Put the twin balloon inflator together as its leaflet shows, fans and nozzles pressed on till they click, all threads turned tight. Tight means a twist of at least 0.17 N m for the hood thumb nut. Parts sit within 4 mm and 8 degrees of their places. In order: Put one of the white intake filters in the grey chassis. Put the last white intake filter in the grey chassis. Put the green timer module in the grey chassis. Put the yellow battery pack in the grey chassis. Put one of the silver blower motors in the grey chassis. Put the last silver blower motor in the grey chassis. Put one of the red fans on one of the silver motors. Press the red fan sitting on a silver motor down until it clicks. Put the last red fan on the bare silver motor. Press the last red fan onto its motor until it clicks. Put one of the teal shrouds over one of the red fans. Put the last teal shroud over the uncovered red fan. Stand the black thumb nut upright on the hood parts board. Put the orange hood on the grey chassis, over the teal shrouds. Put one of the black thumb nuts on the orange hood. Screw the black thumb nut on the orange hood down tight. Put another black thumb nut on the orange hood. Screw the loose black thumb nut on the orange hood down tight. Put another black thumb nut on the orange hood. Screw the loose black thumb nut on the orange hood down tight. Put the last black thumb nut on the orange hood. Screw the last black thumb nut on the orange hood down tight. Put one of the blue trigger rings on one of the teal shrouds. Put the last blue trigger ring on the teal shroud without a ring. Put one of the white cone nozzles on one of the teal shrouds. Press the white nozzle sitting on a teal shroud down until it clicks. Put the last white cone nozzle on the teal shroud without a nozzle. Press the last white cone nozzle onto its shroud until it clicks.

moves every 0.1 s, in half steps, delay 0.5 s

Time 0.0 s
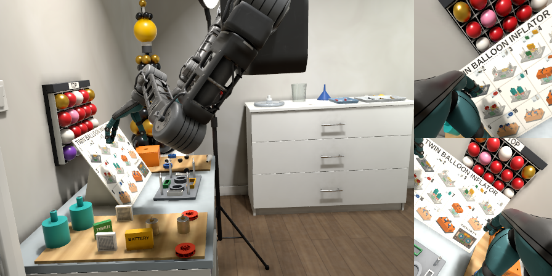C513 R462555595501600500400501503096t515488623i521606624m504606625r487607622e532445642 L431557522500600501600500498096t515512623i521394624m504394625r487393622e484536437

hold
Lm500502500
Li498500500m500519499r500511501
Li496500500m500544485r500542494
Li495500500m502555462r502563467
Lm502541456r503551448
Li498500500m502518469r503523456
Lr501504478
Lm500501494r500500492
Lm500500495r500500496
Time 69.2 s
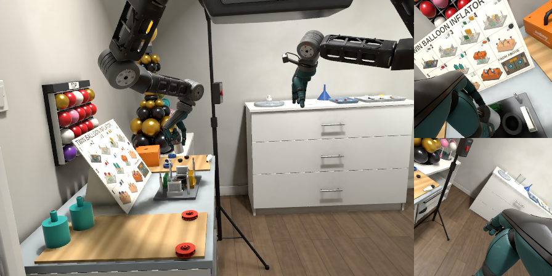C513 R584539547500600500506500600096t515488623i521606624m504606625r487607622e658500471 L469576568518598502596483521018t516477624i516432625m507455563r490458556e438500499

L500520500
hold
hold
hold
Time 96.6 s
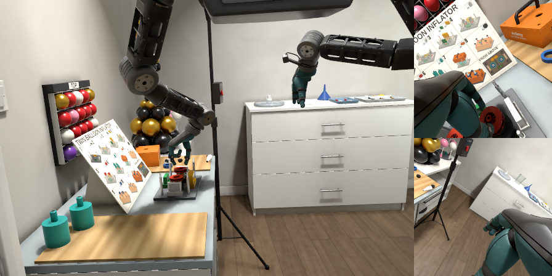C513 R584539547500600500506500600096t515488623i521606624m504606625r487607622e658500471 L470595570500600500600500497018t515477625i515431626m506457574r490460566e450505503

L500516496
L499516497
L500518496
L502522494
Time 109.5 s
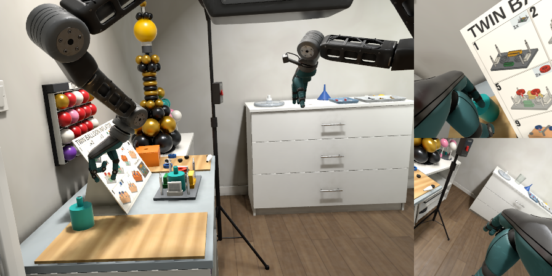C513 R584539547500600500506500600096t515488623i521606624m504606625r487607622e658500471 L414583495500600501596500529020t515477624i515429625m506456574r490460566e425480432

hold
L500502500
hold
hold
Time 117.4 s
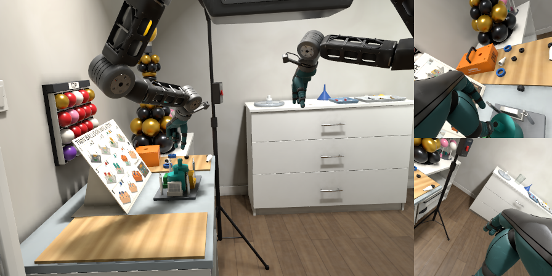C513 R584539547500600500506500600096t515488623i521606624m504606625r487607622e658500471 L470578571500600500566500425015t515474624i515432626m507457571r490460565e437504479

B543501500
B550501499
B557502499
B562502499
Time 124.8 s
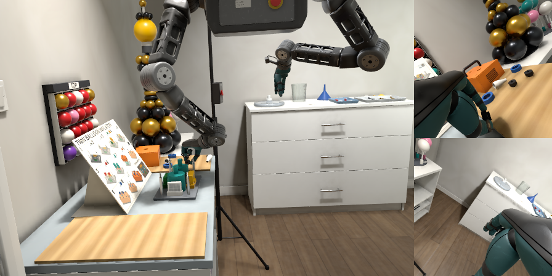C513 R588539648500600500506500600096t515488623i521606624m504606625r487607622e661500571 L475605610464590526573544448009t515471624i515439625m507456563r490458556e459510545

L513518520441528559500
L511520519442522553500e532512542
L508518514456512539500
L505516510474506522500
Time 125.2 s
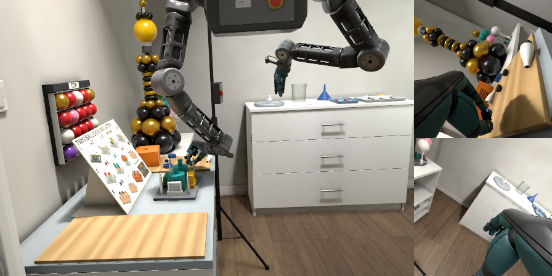C513 R587539648500600500506500600096t515488623i521606624m504606625r487607622e661500571 L477607614431570519526547416009t515471624i515439625m506455563r490457555e466515554

L502510501487502509500
hold
hold
hold
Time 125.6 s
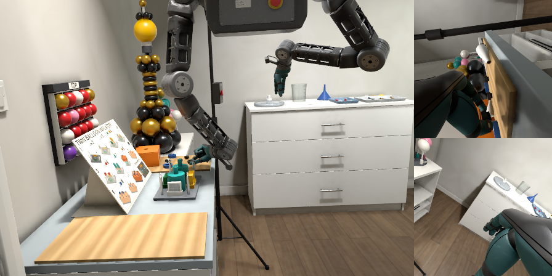C513 R588539648500600500506500600096t515488623i521606624m504606625r487607622e661500571 L479610618409541512492511401009t515471624i515439625m506455563r490457555e474518563

hold
L499504502
L499508502
L502510501
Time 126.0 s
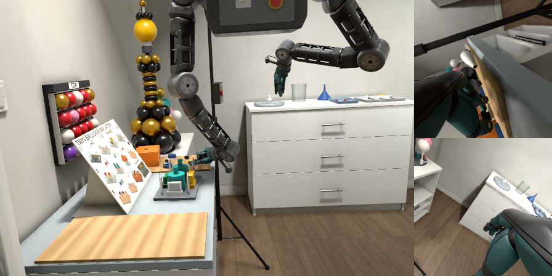C513 R587539648500600500506500600096t515488623i521606624m504606625r487607622e661500571 L480611620406533510489498401009t515471624i515439625m506455563r490457555e478519566

L501512498
L500510500
L500508500
L500506500
L500506500
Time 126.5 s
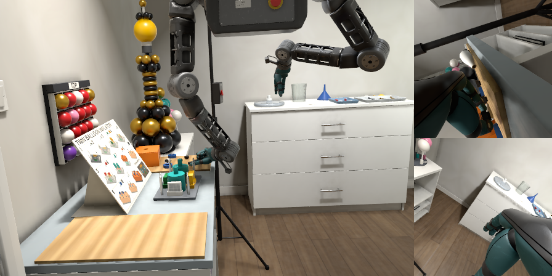C513 R587539648500600500506500600096t515488623i521606624m504606625r487607622e661500571 L480612620406533509489498401009t515471624i515439625m506455563r490457555e478519566

L500508500
L500498500
hold
Lt502490497
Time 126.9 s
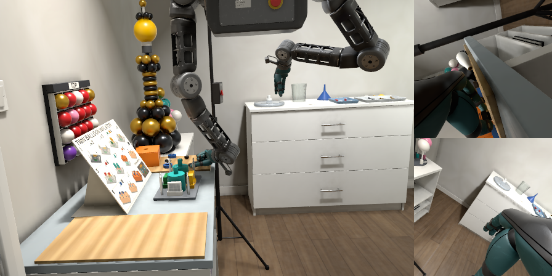C513 R588539648500600500506500600096t515488623i521606624m504606625r487607622e661500571 L480614620406533509489498401009t515471624i515439625m506455563r490457555e481519568

hold
hold
hold
Lt501494499i501507498
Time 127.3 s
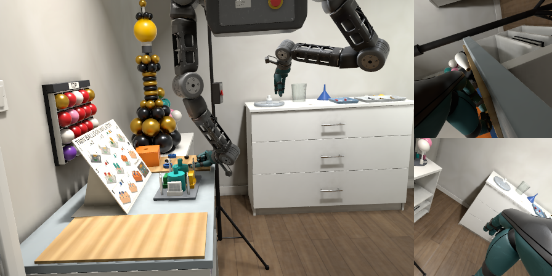C513 R588539648500600500506500600096t515488623i521606624m504606625r487607622e661500571 L480615620406533510489498401006t515469624i516441625m506455563r490457555e482519568

Lt500499500i500502500
Lt500501500i500498500
Lt500503500i500496500
Lt500507500i500492500m500500501r500500501
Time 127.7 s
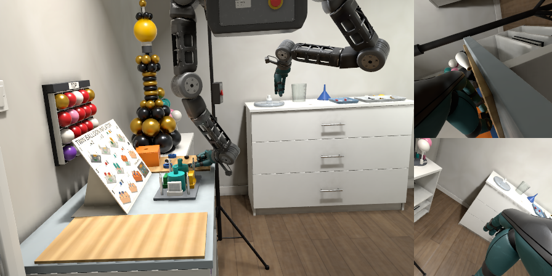C513 R588539648500600500506500600096t515488623i521606624m504606625r487607622e661500571 L480615620406533509489498401006t515469623i516440625m506455563r490457555e481519568

Lt500510500i500489500m500501505r500501505
Lt500506500m500501504
Lm500502508r500501505
Lt500501501i499499500m500500506r500501505
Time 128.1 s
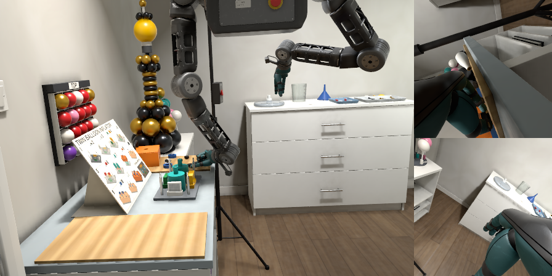C513 R588539648500600500506500600096t515488623i521606624m504606625r487607622e661500571 L480615620406533509489498401008t515470624i516439625m506455563r490457555e481519568

Lm500500506r500501505
Lm500500502r500501504
Lm500500502
L500498500
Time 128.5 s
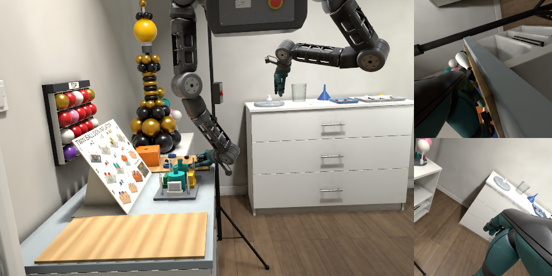C513 R588539648500600500506500600096t515488623i521606624m504606625r487607622e661500571 L480615620406533509489498401021t515478624i516428625m506456567r490458560e481519568

L500486500502500497500m500499501
L498474499503498488500
L497464498509494468500
L496462500514488448500
L493468500518482431500
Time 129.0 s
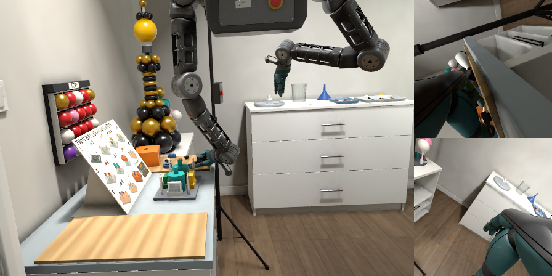C513 R588539648500600500506500600096t515488623i521606624m504606625r487607622e661500571 L480615620406533509489498401022t515479625i515427625m506457573r490460566e481519568

L493474503519478422500
L492478505516474420500
L492480505511470419500
L492482502507468422500e423450479
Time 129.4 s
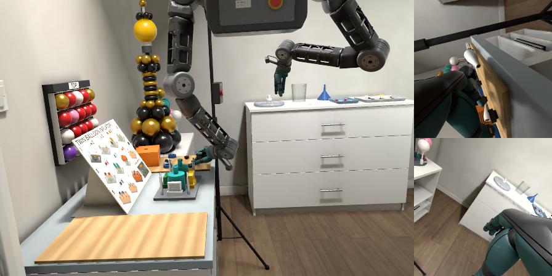C513 R588539648500600500506500600096t515488623i521606624m504606625r487607622e661500571 L480610620410543509492502400023t515479625i515427625m506457574r490460566e471517563

L492484502503468428500
L492488502499476445500
L496494502498484463500
L500498500
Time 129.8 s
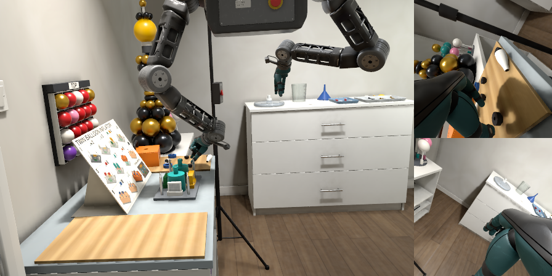C513 R587539648500600500506500600096t515488623i521606624m504606625r487607622e661500571 L480606620445583505512514402023t515479625i515427625m506456574r490460566e452509553

hold
L501500498500500500500
hold
Li500499500
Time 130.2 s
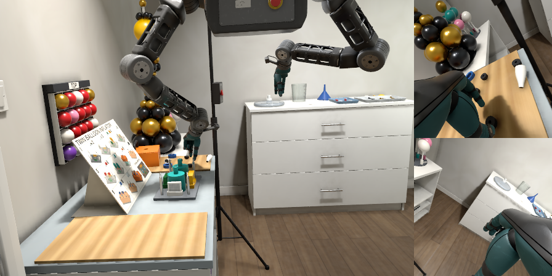C513 R587539648500600500506500600096t515488623i521606624m504606625r487607622e661500571 L480603620492600501538504408023t515479625i515427625m506456574r490460566e438500549

Lt500505501i501493502m500500507
Lt500516501i501483501m499493526
Lt500526500i503475500m498469545
Lt500527497i506478498m500445542
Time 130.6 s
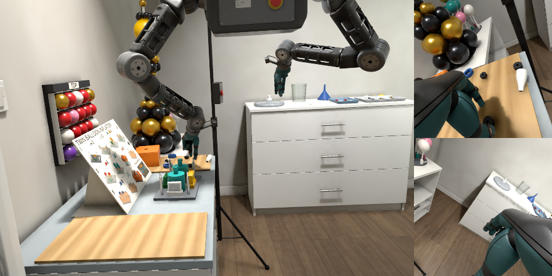C513 R588539648500600500506500600096t515488623i521606624m504606625r487607622e661500571 L480603620500600500542500409023t515479625i515427625m506456574r490460566e436498549

Li505485497m501449523
Li505494498m501465505
hold
Li502496499
hold
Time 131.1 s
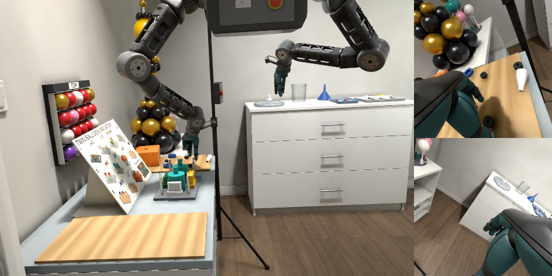C513 R588539648500600500506500600096t515488623i521606624m504606625r487607622e661500571 L480603620500600500542500409050t515494626i517409627m505450602r490460566e436498549

R500490500e500490500 L500490500e499490502
R500474500e500474500 L500474500e499474502
R500458500e500460500 L499458502e498460499
R500450500e501456503 L499450502e497454498
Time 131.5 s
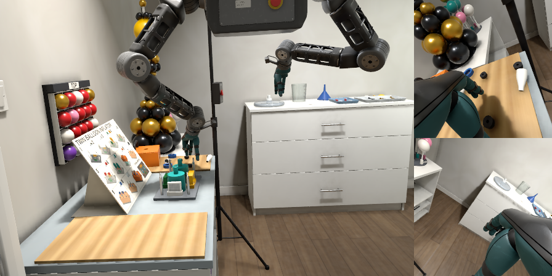C513 R588539648500600500506500600096t515488623i521606624m504606625r487607622e661500571 L480603620500600500542500409096t515512623i523398626m506395625r490460566e436498549

R500448500e501458503 L498448499e496454500
R500456500e500460500 L500456500e498458499
R500460500e498460499 L500462500e502460501
R500468500e499458497 L500468500e506462502
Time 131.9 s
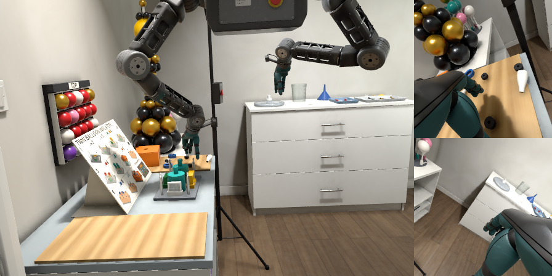C513 R587537648500600500506500600096t515488623i521606624m504606625r487607622e661498571 L480600620500600500542500409096t515512623i523395625m506394625r490460566e436496549

R500484500e499470497 L500482500e506474502
hold
hold
hold
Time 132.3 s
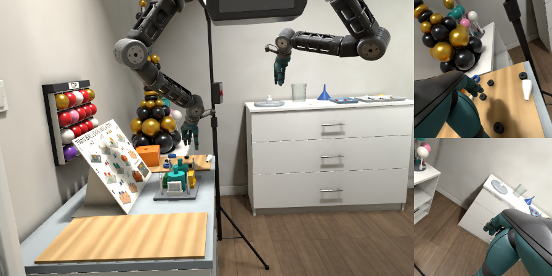C513 R587526648500600500506500600096t515488623i521606624m504606625r487607622e661489572 L480589620500600500542500409096t515512623i523395624m506394625r490460566e435486549

hold
hold
R500498500 L479496508500490500500t500490502i500506501m500507500
L454494516500478500500t500483502i500512501m500513501
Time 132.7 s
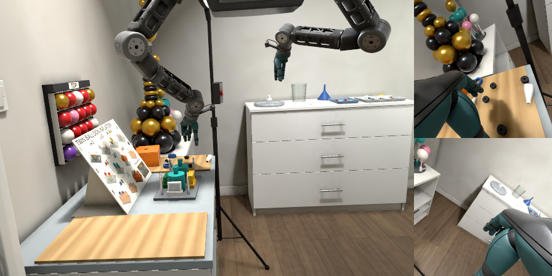C513 R588522648500600500506500600096t515488623i521606624m504606625r487607622e661483571 L480585620500600500542500409096t515512623i523395624m506394625r490460566e436481549

L420490529500460500500t500484501i500511500m500513500
L394488539500448500500t500489500i500507499m500512500e490494508
L379486544502440501500t500490500i500508499m500512500e489496514
L376484546501438503500t500486500i500511500m500512500
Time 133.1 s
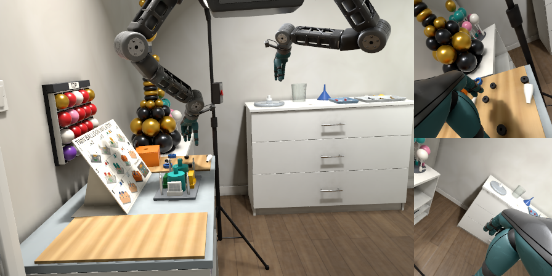C513 R588522648500600500506500600096t515488623i521606624m504606625r487607622e661483571 L480585620500600500542500409096t515512623i523395625m506394625r490460566e436481549

L375484544499438502500t500487500i500511500m500512500
L377484545500440500500t500490500i500512500m500512500
L377486545500440500500t500498500i500512500m500505500e502512537
L379488544499440502500t500498500i500505500m500505500e505516548
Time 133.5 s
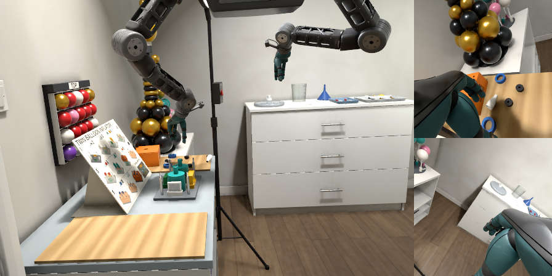C513 R588522648500600500506500600096t515488623i521606624m504606625r487607622e661483571 L461583627500600500568500427069t515494625i523409626m506410625r490460566e435480550

L385490543501444503500t500501500m500501500e511518554
L399498535501450503500t500495499i500501499m500504499r500500499e514520556
L433508524499466502500t500497500i500503500m500502500r500500501
L465514513500482500500t500496499m500502499r500500499
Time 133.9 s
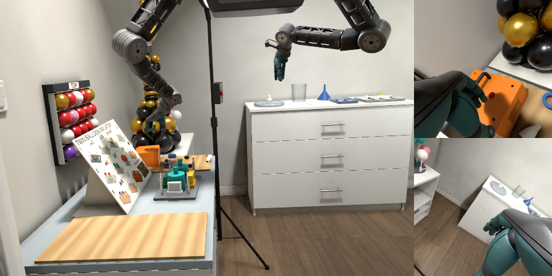C513 R587522648500600500506500600096t515488623i521606624m504606625r487607622e661483571 L434580637501600500594499465040t515480625i523423626m506426625r490460566e434481554

L488512504t500500501m501500500r500500501
L496504500501498503500t500501500
Lt500501500
L502500501500500500500
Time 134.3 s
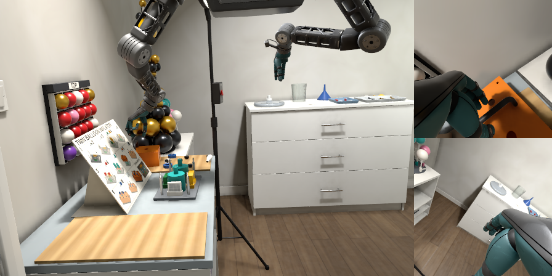C513 R588522648500600500506500600096t515488623i521606624m504606625r487607622e661483571 L411579645500600500600500503034t515478624i523428625m506429625r490460565e436484565

hold
hold
L500506500
L498516499
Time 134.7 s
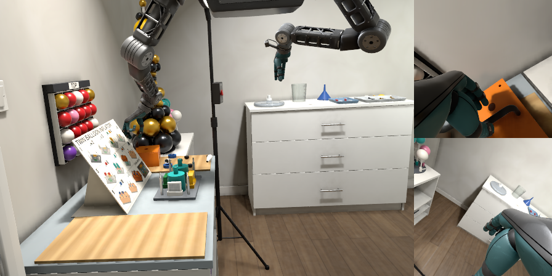C513 R587522648500600500506500600096t515488623i521606624m504606625r487607622e661483571 L409581646500600500600500509032t515477625i523430626m507430625r490460566e437486569

L498526499500498500500
L500530500t500495500i500506500m500504500
L502528501
L500520500i500506500m500504500
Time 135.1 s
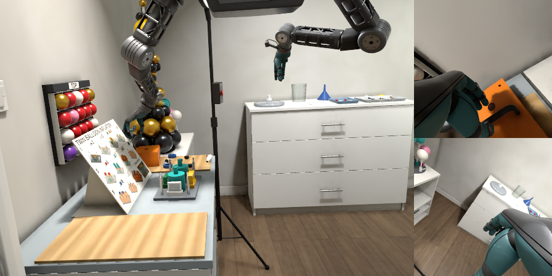C513 R588522648500600500506500600096t515488623i521606624m504606625r487607622e661483571 L409581646500600500600500509032t515477624i523430626m507430625r490460566e438486569

Lt500496500i500506500m500504500
Lt500496500i500506500m500504500
L498500499t500496500i500506499m500504500
Lt500496500m500504500
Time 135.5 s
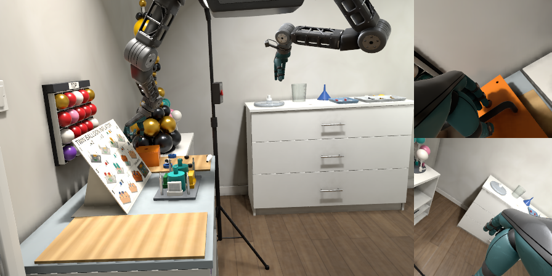C513 R588522648500600500506500600096t515488623i521606624m504606625r487607622e661483571 L409587646500600500600500509027t515474624i523433626m507432625r490460566e440488571

Lt500496500i500500499m500504500
Lt500496500i500499500m500504500
Lt500501500m500505500
Lt500499500m499500500
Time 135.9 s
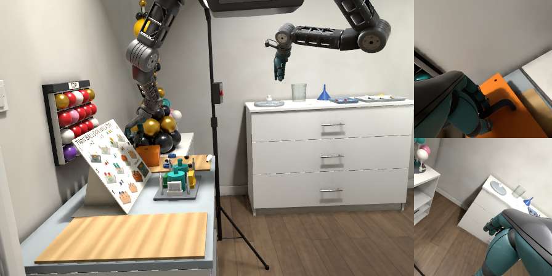C513 R587522648500600500506500600096t515488623i521606624m504606625r487607622e661483571 L409588646500600500600500509016t515469624i523440626m507437625r490460566e441489572

Lt501491497i499503499m499503498r500500499
Lt501482494i499507498m499505497r500500497
Lt502479492i499509497m500508496
Lt502481493m500509496r500500497
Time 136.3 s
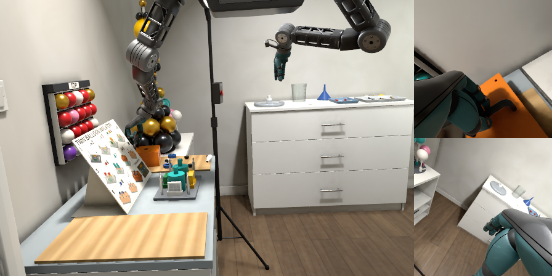C513 R588522648500600500506500600096t515488623i521606624m504606625r487607622e661483571 L409588646500600500600500509011t515467625i524440625m507441625r490460566e441489572

L500496500r500500497
L500484500r500500497
L499466502r500500497
L498440503r500500497
L501418503e464472470
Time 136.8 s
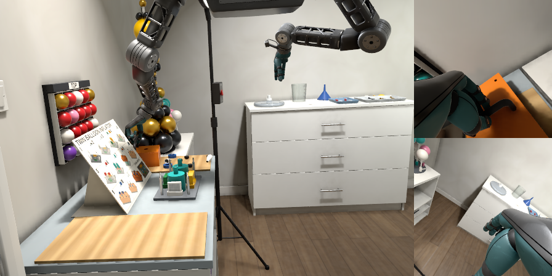C513 R588522648500600500506500600096t515488623i521606624m504606625r487607622e661483571 L409588646500600500600500509008t515464624i523441625m506441625r490460564e441489572

L511416498500498500500r500499497e467472470
L528428494e479482473
L562452485498494499500e502498475
L592474478500490500500r500499499e520514480
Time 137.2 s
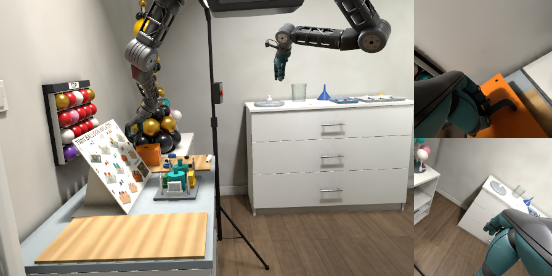C513 R588522648500600500506500600096t515488623i521606624m504606625r487607622e661483571 L409585645500600500600500510008t515464624i524441625m507441625r490460560e440488571

L614488473500488500500e535524482
L623494471500488500500e545530486
L623494471500488500500e550532489
L619494469500488500500e552530488
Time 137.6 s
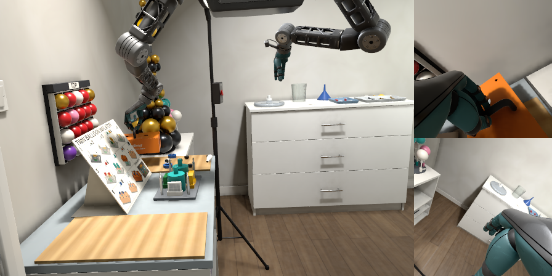C513 R587522648500600500506500600096t515488623i521606624m504606625r487607622e661483571 L411569645500600500599500510008t515464624i524441625m507441625r490459557e434483564

L606490456498482499500e552526481
L586486439498472499500e549518467
L554482411500460500500e543506444
L529478391500450500500e539494423
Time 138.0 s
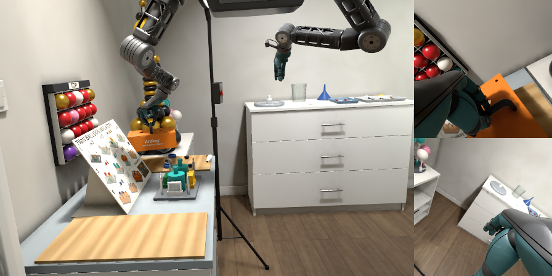C513 R588522648500600500506500600096t515488623i521606624m504606625r487607622e661483571 L434565639500600500598500518008t515464624i524442625m507441625r490458556e440487560

L518476379500444500500e541484413
L516474378500444500500e558480404
L516474378500444500500e567472403
L515474377498442499500e567462405
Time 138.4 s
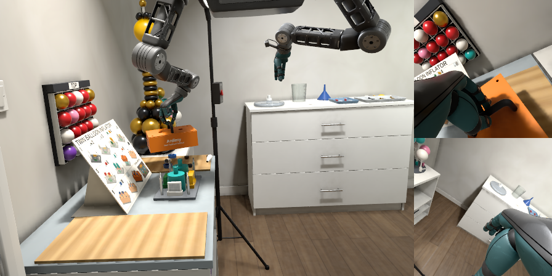C513 R588522648500600500506500600096t515488623i521606624m504606625r487607622e661483571 L457563630500600500595500532008t515464624i524442625m507441625r490458556e451492555

L514474378497442501500e566450412
L515474379499444502500e569442414
L515476379500444500500e569432418
L515482384500446500500e543426428
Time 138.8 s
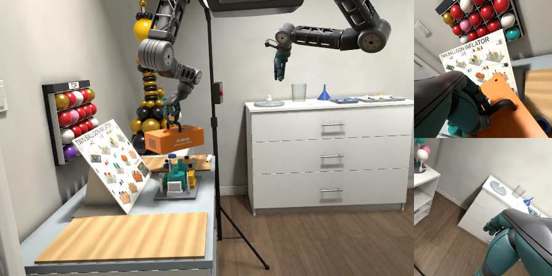C513 R587522648500600500506500600096t515488623i521606624m504606625r487607622e661483571 L462559605500600501575500566008t516464624i524441625m507441625r490458556e461489536

L511502408500458500500e514440452
L506524438499472502500e504468474
L505534470500486500500e505494496
L503534492e503508507
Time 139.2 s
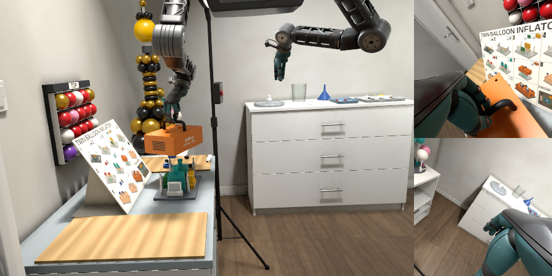C513 R588522648500600500506500600096t515488623i521606624m504606625r487607622e661483571 L465553579500600500541500591008t515464624i524442625m507441625r490458556e476479517

L500520500e499510509
L499506502
hold
hold
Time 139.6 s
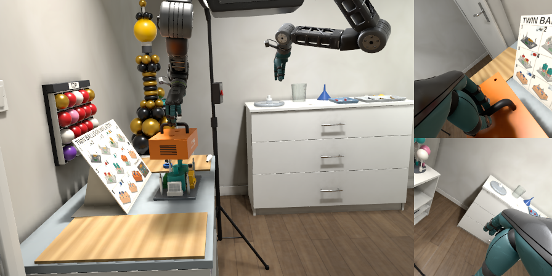C513 R587522648500600500506500600096t515488623i521606624m504606625r487607622e661483571 L467554559499600500511500599008t516464624i524441625m507441625r490458556e482467505

L500504500
L501510498498498499500
L503524499t502483494i498509497r500499500
L503536499
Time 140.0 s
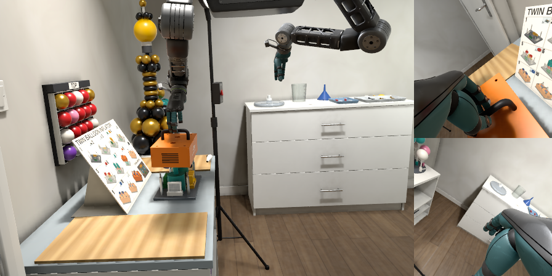C513 R588522648500600500506500600096t515488623i521606624m504606625r487607622e661483571 L468559558500600500509500600008t516464624i524441625m507441625r490458556e482468506

L500546500
L498550499e495520518
L500552500e494522520
L500552500e497522519
